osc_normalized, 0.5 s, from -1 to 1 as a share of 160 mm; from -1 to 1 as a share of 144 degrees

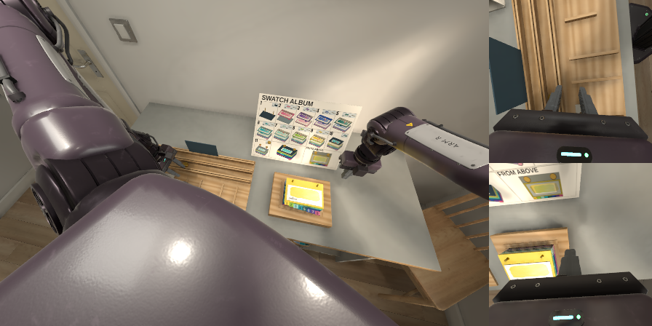R 595 -58 153, 1 0 -100, 45 -89 0, 0. L 225 498 91, 26 -25 -93, -95 -26 -19, 33. Base. Head 39 58. Camera 109 46 753, 41 33 -85, 62 -78 0

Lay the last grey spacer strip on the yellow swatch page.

[0.000, 0.000, 0.000, 0.000, 0.000, 0.000, 1.00, -0.324, 0.589, -0.114, -0.010, 0.070, 0.073, 0.40, 0.000, 0.000, 0.000, 0.000, 0.000]
